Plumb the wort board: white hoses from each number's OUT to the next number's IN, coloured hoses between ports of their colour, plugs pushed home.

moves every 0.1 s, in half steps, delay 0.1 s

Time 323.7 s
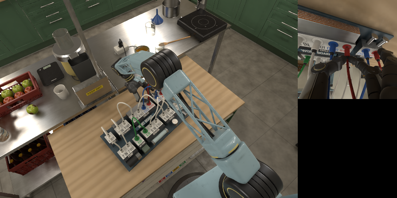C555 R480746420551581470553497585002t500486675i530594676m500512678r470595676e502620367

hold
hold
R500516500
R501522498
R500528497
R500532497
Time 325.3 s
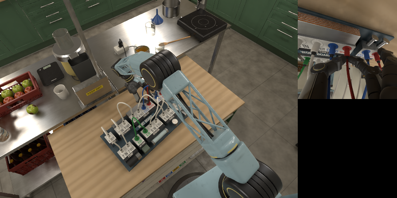C555 R480747420551581470553497585002t500485675i530594676m500511678r470595676e502620367

hold
hold
R500498500t500527485i500503499m500458473r500502499
R500502500t500506495i500514493m500484490r500514493
Rt500481500i500526484m500517499r500517491
R497498500t500474501i500522486m500530501r500521487
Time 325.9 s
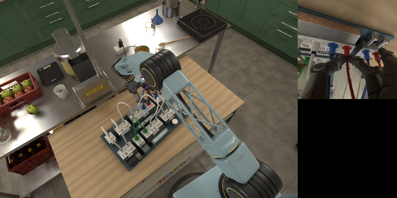C555 R480747420551581470553497585003t500485675i530598675m500511678r470598675e501621367

R489490504t500469501i500516489m500534501r500519486
R481482507t500472500i500509492m500521501r500519485
R466468513t500475500m500507500r500512489
R453460518500500503500t500479500i500503497r500505496
R444462521504500508500m500499500
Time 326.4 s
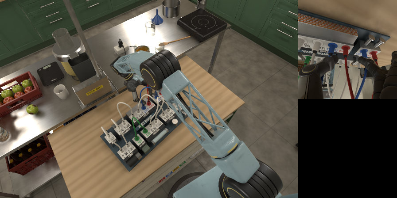C555 R477743423551581471553497585060t500458675i530623658m500542678r470626656e500622367

R439466520508502515500t500489500m500499500r500498502
R433468527515502523500t500506501
R428464536520502530500t500511501
R441458545518500528500t500512501
R466452550513498522500
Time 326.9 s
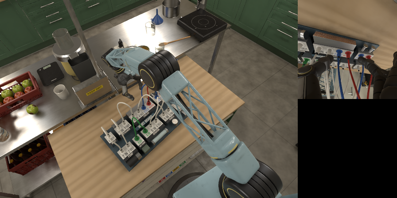C555 R459734430536591480554497584066t500452676i530625657m500541678r470624657e501618365

R499440564505492512500e528490516
R522426570502488504500e532496521
R538416566502486504500
R543412552503486505500
R533412525505496509500
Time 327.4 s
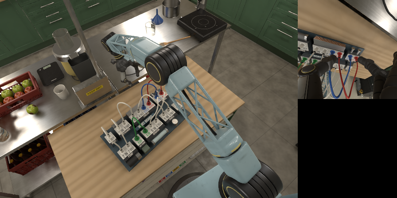C555 R461717446530595487547497588061t500457676i530625657m500541678r470624657e509613368

R520416504505506509500
R511430493503512503500
R505448494498514496500
R500474497497510495500
hold
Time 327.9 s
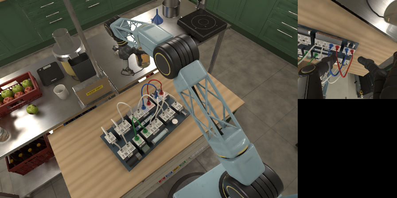C555 R465699447526596487553497585061t500457676i530625657m500541678r470624657e514604365

hold
hold
R500502500
hold
hold
